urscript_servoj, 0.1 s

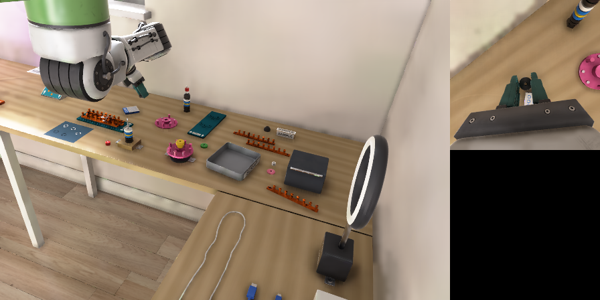R joints -23 87 -118 71 68 -70 -69, 837 475 67, 45 -5 -89, -11 -99 0, 26. Torso joints 385. Base. Camera 7 -635 684, 66 51 -55, 64 -76 7
servoj([-0.3962, 1.5165, -2.0591, 1.2404, 1.1880, -1.2175, -1.1995])
rq_move(183)
set_torso([0.385])
set_base([0.000, 0.000, 0.0000])

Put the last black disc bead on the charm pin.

servoj([-0.3267, 1.5675, -2.0501, 1.4667, 1.1938, -1.3422, -0.9442])
rq_move(254)
set_base([0.000, 0.000, -0.0005])
